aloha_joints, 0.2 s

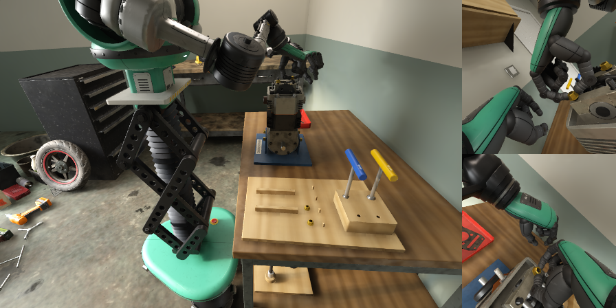R joints 63 6 -73 95 25 -90 69, 457 128 1046, 4 3 -100, 99 15 4, 3, tips 17 33 107, 18 58 108, 7 45 63, -10 43 56, -22 42 51. L joints 23 37 -15 91 100 -56 -63, 536 157 1044, 31 -50 -81, -37 72 -59, 7, tips 15 -32 124, 15 -62 125, 6 -44 74, -10 -40 66, -22 -39 60. Torso joints 376. Base. Camera 314 -736 1242, -11 85 -51, 99 9 -6
[0.396, 0.645, -0.263, 1.590, 1.738, -0.973, -1.091, 0.07, 0.015, -0.032, 0.124, 0.015, -0.062, 0.125, 0.006, -0.044, 0.074, -0.010, -0.040, 0.066, -0.022, -0.039, 0.060, 1.097, 0.104, -1.282, 1.667, 0.444, -1.566, 1.200, 0.03, 0.017, 0.033, 0.107, 0.018, 0.058, 0.108, 0.007, 0.045, 0.063, -0.010, 0.043, 0.056, -0.022, 0.042, 0.051, 0.376, 0.000, 0.000, 0.000]

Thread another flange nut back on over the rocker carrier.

[0.397, 0.645, -0.263, 1.588, 1.739, -0.973, -1.092, 0.07, 0.015, -0.032, 0.124, 0.015, -0.062, 0.125, 0.006, -0.044, 0.073, -0.010, -0.040, 0.066, -0.022, -0.039, 0.060, 1.094, 0.106, -1.285, 1.665, 0.445, -1.566, 1.198, 0.01, 0.017, 0.034, 0.106, 0.018, 0.057, 0.108, 0.007, 0.044, 0.063, -0.010, 0.042, 0.056, -0.022, 0.041, 0.051, 0.375, 0.000, 0.000, 0.000]
